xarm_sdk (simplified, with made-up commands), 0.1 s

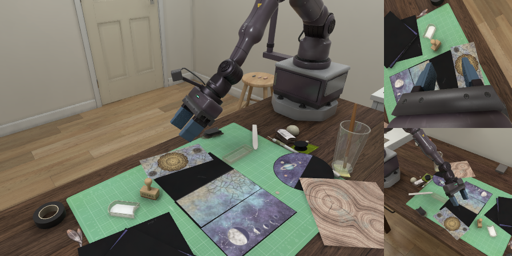R 609 21 145, 68 -20 -71, -28 -96 0, 56. Camera 954 505 496, -53 -68 -51, -78 62 -2
arm.set_servo_cartesian([608.6, 21.1, 144.5, 179.9, -45.0, -16.2])
arm.set_gripper_position(506)

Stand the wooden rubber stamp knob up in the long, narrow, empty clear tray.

arm.set_servo_cartesian([648.1, 29.1, 125.1, 180.0, -48.0, -7.8])
